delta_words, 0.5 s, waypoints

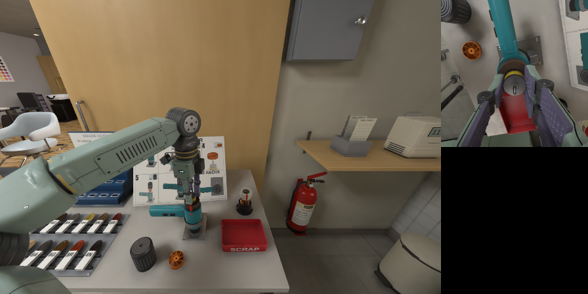R -96 345 372, 0 100 0, 22 0 97, 26. Camera 1317, 0 42 91, 100 0 0

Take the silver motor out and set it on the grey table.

R right 4 up 37 near 12 tipaway 0 close 6
